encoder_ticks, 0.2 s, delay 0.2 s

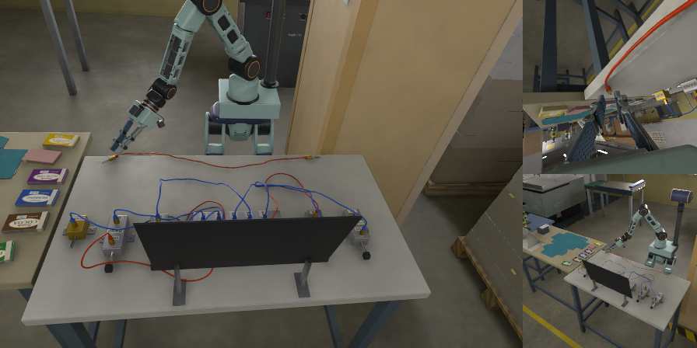R joints 48 30 -13 130 -23 -37 -163, 368 -481 971, 56 -60 -57, 73 68 0, 22. Torso joints 372. Base. Camera 1406 -137 1809, -72 14 -68, 11 99 9
2594,2384,1899,3528,1784,1627,193,22,372,0,0,2048

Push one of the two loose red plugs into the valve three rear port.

2543,2429,1843,3523,1785,1585,221,22,371,0,0,2048
